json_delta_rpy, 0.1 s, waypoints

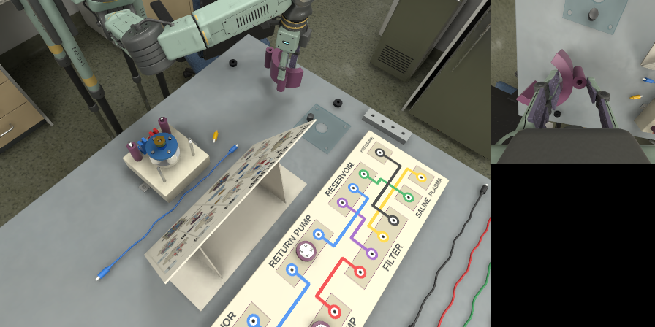R 724 207 130, 1 0 -100, 30 -95 0, 47. Base. Camera 1075 -373 783, -30 37 -88, 74 67 3

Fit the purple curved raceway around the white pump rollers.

{"arm": {"position": {"x": -1.9, "y": -20.4, "z": 14.1}, "rotation": {"roll": 0.1, "pitch": 0.6, "yaw": -13.6}, "grip": 0.31}, "base": {"forward": 0.2, "left": 0.2, "turn_left": 0.0}}
